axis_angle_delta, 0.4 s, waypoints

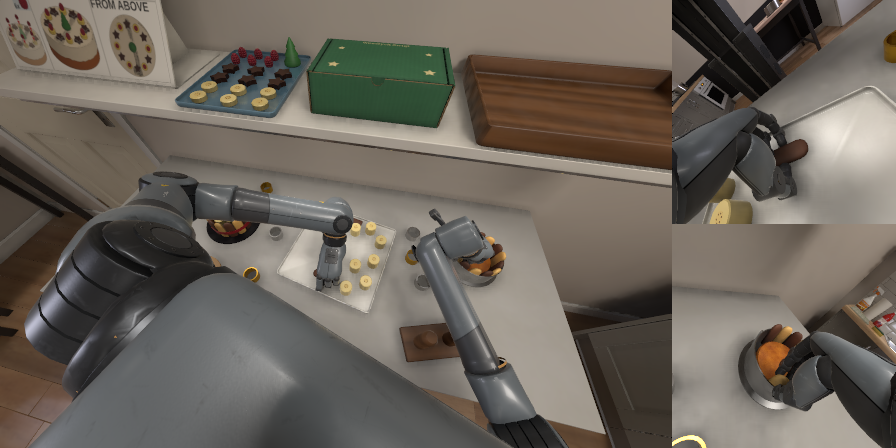R 538 -131 72, 4 -1 -100, 70 -71 3, 10, tips 17 34 124, 25 61 125, 6 60 125, -13 41 63. L 312 185 3, 0 0 -100, 92 38 0, 12, tips 17 -26 107, 26 -66 109, 6 -43 75, -13 -40 67. Base. Head 30 56. Camera 110 36 660, 49 28 -83, 50 -87 0

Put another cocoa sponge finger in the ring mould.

right position: 0.0 0.0 1.1; gripper: 2.4; thumb: 0.0 -0.8 0.0; index: 0.1 0.7 0.0; middle: 0.0 0.8 0.0; ring: 0.0 0.0 0.2
left position: 0.1 0.1 -0.1; rotation: -0.42 -0.89 0.15 0.2; gripper: 1.1; thumb: 0.1 0.0 -0.1; index: 0.0 0.2 -0.1; middle: 0.0 0.0 -0.2; ring: 0.0 0.0 -0.2
base: 0.0 0.0 0.0
head: -0.1 0.0
